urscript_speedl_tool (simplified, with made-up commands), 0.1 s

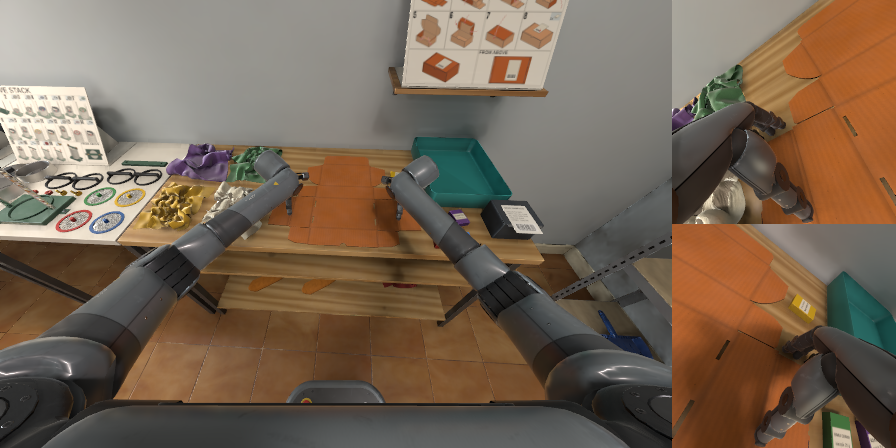R 228 574 563, -3 99 -13, 25 13 96, 96, tips 17 -13 122, 29 106 123, 6 110 124, -18 107 121. L -170 573 587, 2 99 -14, 16 -14 -98, 96, tips 17 13 122, 29 -106 123, 6 -109 124, -18 -107 121. Base. Head 0 50. Camera 1397, 0 77 64, 100 0 0

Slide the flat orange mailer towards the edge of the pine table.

right: speedl(in_tool([-0.025, -0.129, 0.027, 0.00, 0.00, 0.00]), a=5)
right: rq_move(0)
right: set_thumb([0.000, 0.000, 0.000])
right: set_index([0.000, 0.000, 0.000])
right: set_middle([0.000, -0.012, 0.005])
right: set_ring([0.000, 0.000, 0.000])
left: speedl(in_tool([-0.035, 0.121, 0.013, 0.00, 0.00, 0.00]), a=5)
left: rq_move(0)
left: set_thumb([0.000, 0.000, 0.000])
left: set_index([0.000, 0.000, 0.000])
left: set_middle([0.000, 0.000, 0.000])
left: set_ring([0.000, 0.000, 0.000])
set_base([0.000, 0.000, 0.00])
set_head([0.00, 0.00])
